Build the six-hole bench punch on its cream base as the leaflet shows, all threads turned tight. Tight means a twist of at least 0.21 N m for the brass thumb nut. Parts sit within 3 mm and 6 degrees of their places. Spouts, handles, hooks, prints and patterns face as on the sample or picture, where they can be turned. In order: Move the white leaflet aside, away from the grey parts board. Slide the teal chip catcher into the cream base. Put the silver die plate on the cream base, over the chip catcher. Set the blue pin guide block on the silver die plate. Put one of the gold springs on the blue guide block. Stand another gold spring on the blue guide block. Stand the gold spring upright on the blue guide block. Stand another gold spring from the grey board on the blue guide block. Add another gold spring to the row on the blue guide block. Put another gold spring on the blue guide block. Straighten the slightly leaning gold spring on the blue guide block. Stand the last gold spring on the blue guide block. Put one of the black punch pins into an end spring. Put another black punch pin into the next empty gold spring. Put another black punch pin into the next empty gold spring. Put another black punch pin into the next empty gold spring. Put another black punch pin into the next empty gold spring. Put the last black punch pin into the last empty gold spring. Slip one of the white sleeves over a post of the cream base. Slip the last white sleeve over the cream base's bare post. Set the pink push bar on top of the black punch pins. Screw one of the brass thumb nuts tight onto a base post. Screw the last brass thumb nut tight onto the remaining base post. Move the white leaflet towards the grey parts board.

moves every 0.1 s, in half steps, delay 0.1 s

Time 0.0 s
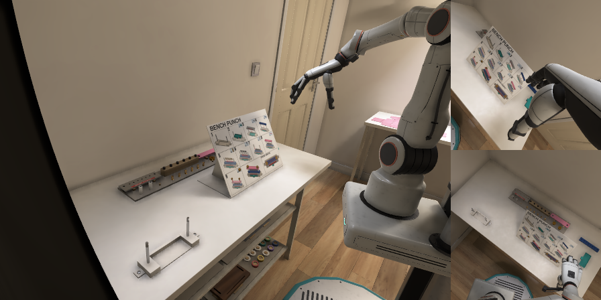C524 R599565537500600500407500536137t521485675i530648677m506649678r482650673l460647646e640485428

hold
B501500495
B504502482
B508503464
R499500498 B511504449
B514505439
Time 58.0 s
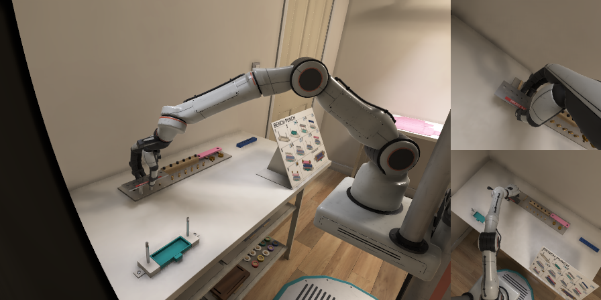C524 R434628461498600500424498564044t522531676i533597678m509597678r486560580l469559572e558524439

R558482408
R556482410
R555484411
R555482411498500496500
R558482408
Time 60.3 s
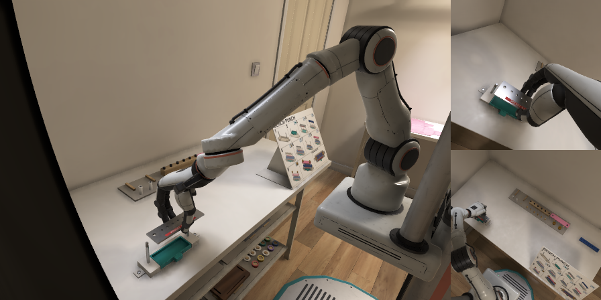C524 R472623398500600500424500564044t521532677i533597678m509597678r486561579l469559572e582503414

R484500482500500497500
R484502482
R490504487
R498508496
R502506501
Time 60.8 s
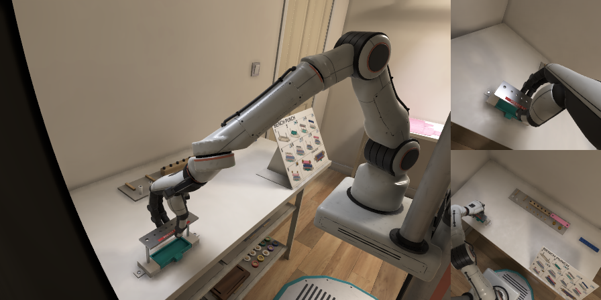C524 R468625394501600500424501564044t521532677i533597678m509597678r486561579l469559572e578507412

R503506502499500502500
hold
R503498500499500502500
hold
hold
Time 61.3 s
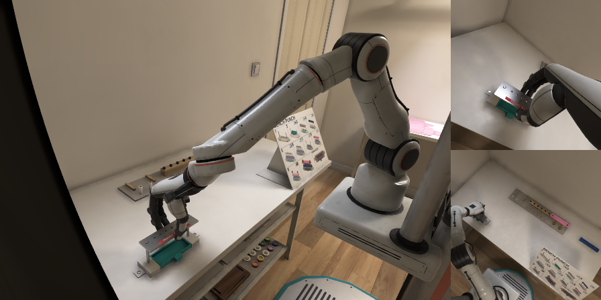C524 R468627394501600499424501565044t521532677i533597678m509597678r486561579l469559572e577507412

R502496501
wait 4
R502496501
hold
R503496502t503530492
hold
R502496501
hold
hold
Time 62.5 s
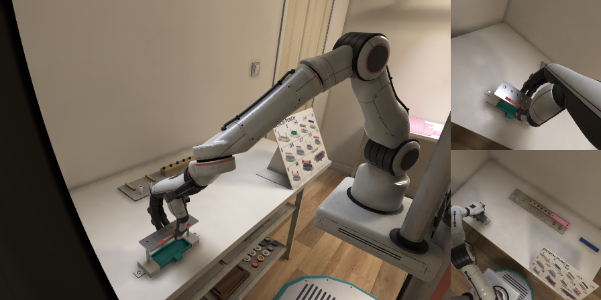C524 R468627394501600499424501565044t521532677i533597678m509597678r486561579l469559572e578507412

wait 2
R503496500503500502500
R503498500503500505500
R503500500503500505500
R504500501503500505500
R504500501505500507500
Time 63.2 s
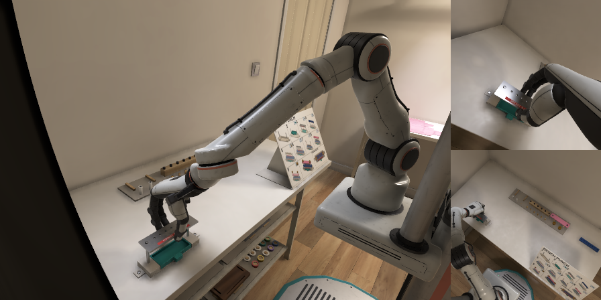C524 R468627394498600501424498564044t521531677i533597678m509597678r486561579l469559572e578507411

R506498499505500507500
R504498498506500505500
R504500498506500505500
R504500498505500507500
R504500501503500505500
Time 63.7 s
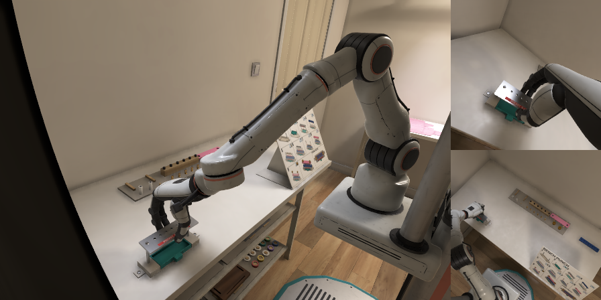C524 R468627394493600506424491564044t521532677i533597678m509597678r486561579l469559572e578507409

R503498500503500502500
R503498500503500502500
R503498500
R506500499
R504502498502500501500
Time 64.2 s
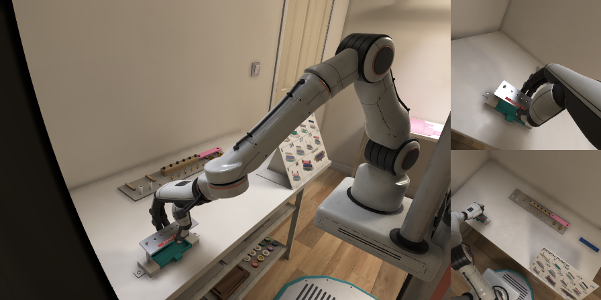C524 R468628394489599509424486564044t521532677i533597678m509597678r486561579l469559572e579508408

R503502500
R502502501
R502500501498500499500
R502498501497500498500
R502498501497500498500
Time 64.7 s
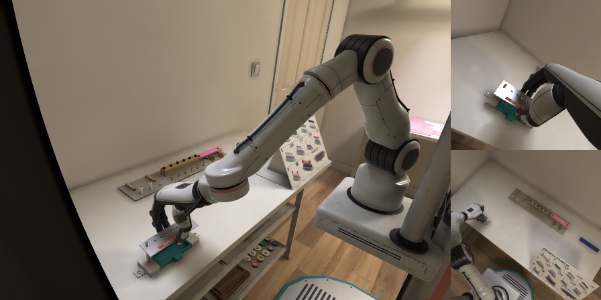C524 R468630394489599510424485564044t521532677i533597678m509597678r486561579l469559572e578508408

R500496503497500498500
R500496503495500496500
R500496503
R500496503497500498500
R502498501497500498500
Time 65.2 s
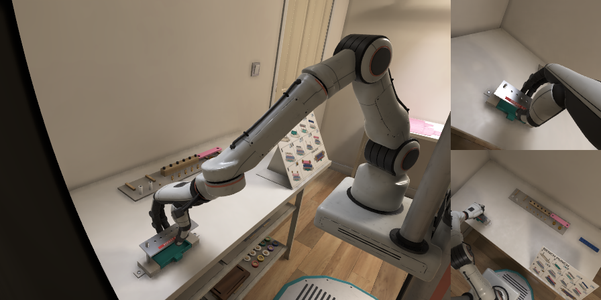C524 R468630394492599506424490564044t521532677i533597678m509597678r486561579l469559572e578508409

R500498503497500498500
hold
hold
hold
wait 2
R502498501498500499500
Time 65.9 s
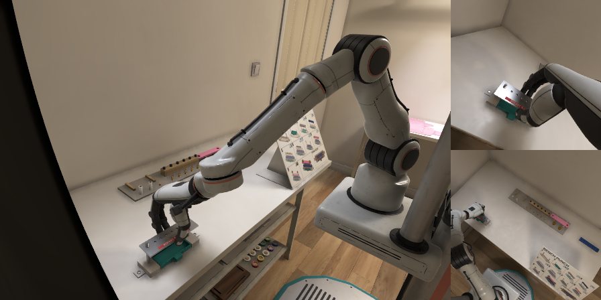C524 R468630394494600504424493564044t521532677i533597678m509597678r486561579l469559572e577508409

R500504503497498495500
R500510503495498493500
R500512503494500495500
R500508503494500495500
R500504503495500496500
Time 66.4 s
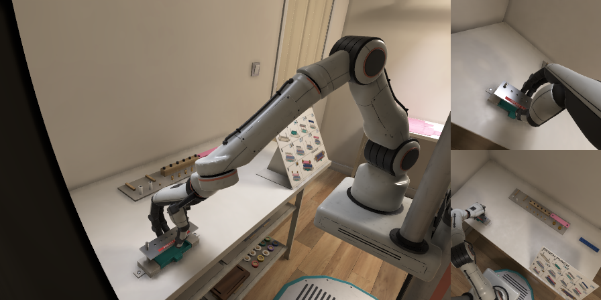C524 R468633394498600500423498564044t522532677i533597678m509597678r486561579l469559572e576509410

R502502501
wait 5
Rt501530492
hold
hold
R502504501
R502514501
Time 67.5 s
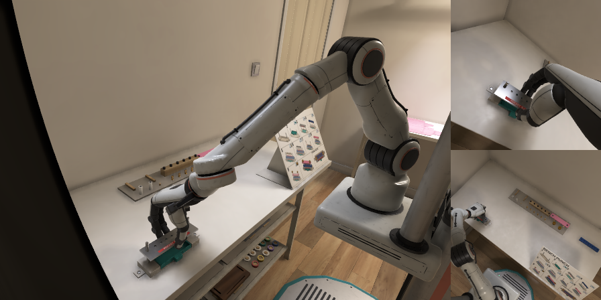C524 R468634394500600499423500564044t522532677i533597678m509597678r486561579l469559572e575510411

R502520501500500497500
R502518501
R502514501498498499500
R502508501497498498500
R500504503495500496500
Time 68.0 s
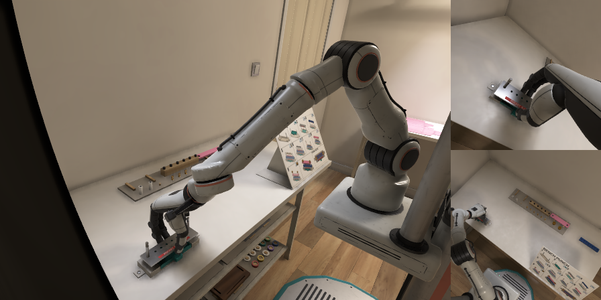C524 R468639394501600499423502564044t522532677i533597678m509597678r486561579l469559572e573512410

R500502503497500498500
R502500501498500499500
R502500501
hold
hold
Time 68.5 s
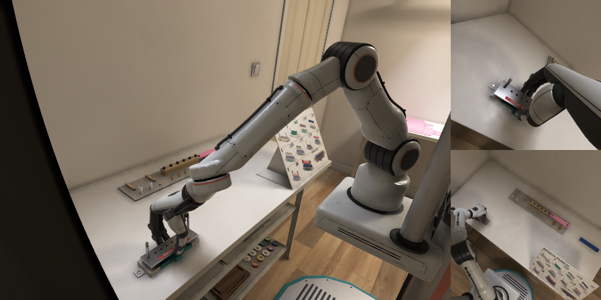C524 R468640394503600497423505564044t522532677i533597678m509597678r486561579l469559572e572513410

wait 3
R502502501t500515497i500493499m499493498
Rt500499500i500499500m500499500
Ri500501500m500501500
Rt500499500i500502500m500502500
Ri500504500m500503500
Rt500497500i500504500m500504500
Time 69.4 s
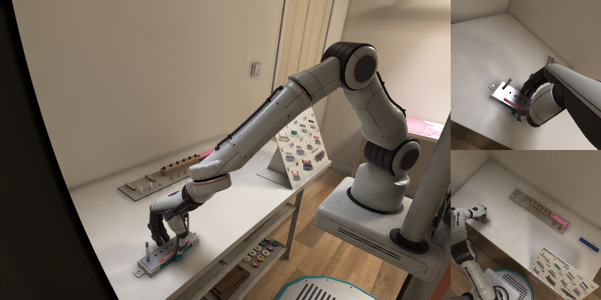C524 R468640395503600497423504564047t522530677i533598678m509597677r486561579l469559572e572513410

Ri500504500m500506501
Rm501507501
Rm501507501
hold
Ri500501500r500498503l500499502
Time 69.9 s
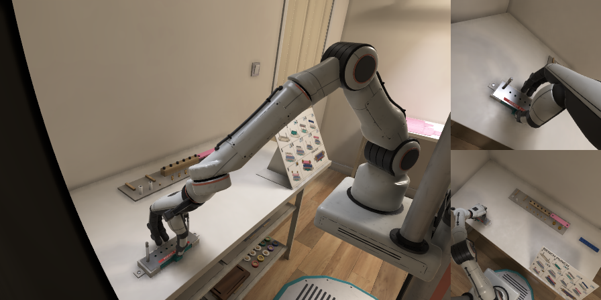C524 R468640394503600497423505564054t521527677i534602678m509601677r486561579l469559572e572513410

Rt500501500m499499500r500497509l501497508
Ri500501500r500499507l501498505
Rt500502500r500499504l502497505
Rr500500503l501498504
R503492500
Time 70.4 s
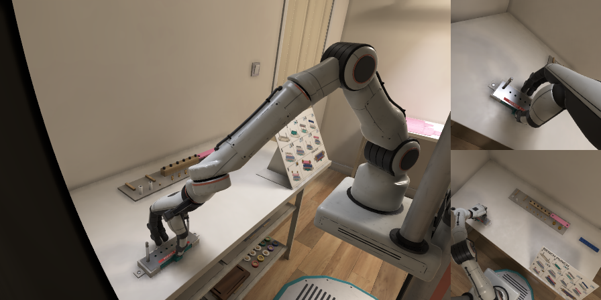C524 R468641395504600497423505564055t522528677i534604678m509604678r486558587l469556579e572513410

R503482500r500500503
R502466501r500500503l500500502
R502450504r500500503
R506434515r500500503l500501502
R512420530r500499502
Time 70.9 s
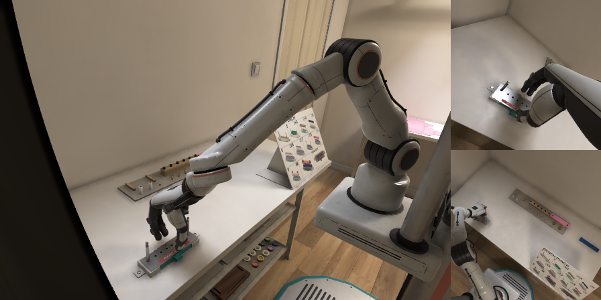C524 R468636395503600496423505564054t522529677i534604678m509604678r486558591l470554583e574510412

R519418551
R525432571
R532450589
R535466597
R536478600
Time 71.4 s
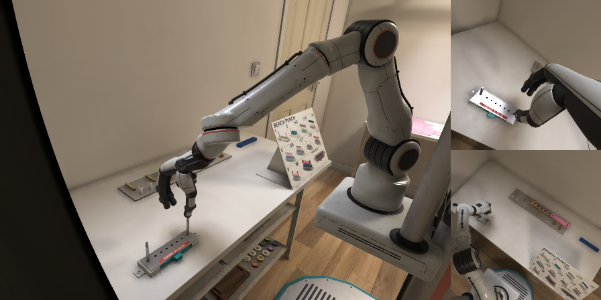C524 R473616410503600496423505563054t522529677i534604678m509604678r486557594l470555584e586499421

R534484601502500501500
R534486601
R537486601503502500500
R538488604
R536490603
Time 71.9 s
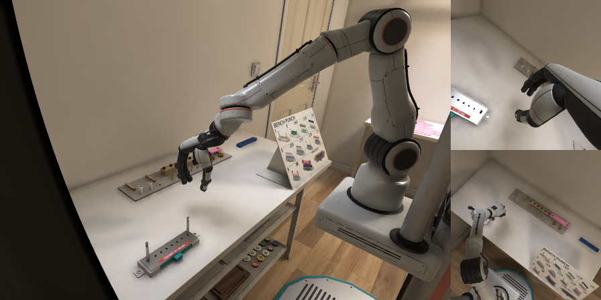C524 R482612437503600497423504564054t522529677i534604678m509604678r486557594l470555584e597492431

R536492603
R536494603502500501500
R536496605
R536498603
R536498600
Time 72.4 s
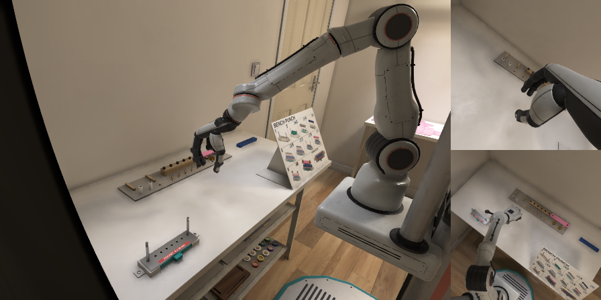C524 R491610463502600497423504563054t522529677i534604678m509604678r486557594l470555584e605489438

R536500600
R536502603504502501500
R536504605
R536506603
R536506603
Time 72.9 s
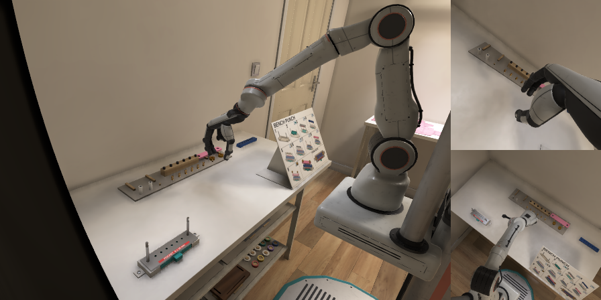C524 R501611493502600498423503564054t522529677i534604678m509604678r486557594l470555584e608489444

R538506604
R538506604502500501500
R536508603
R538510604
R536512603504502501500
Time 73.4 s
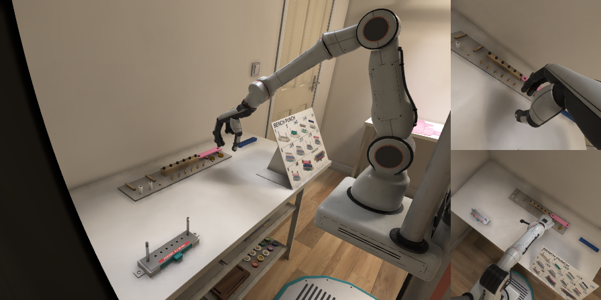C524 R510614521502600497423503564054t522529677i534604678m509604678r486557594l470555584e606492454

R537514601
R537516601
R537516601502500501500
R536518600
R536520600
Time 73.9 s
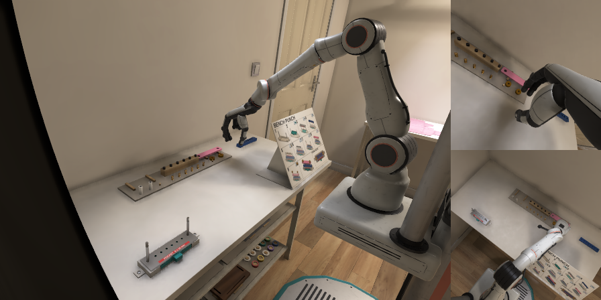C524 R519618549501600498423502564054t522529677i534604678m509604678r486557594l470555584e603497467

R535522597
R535524597
R534526599
R533526597503500502500
R534528596
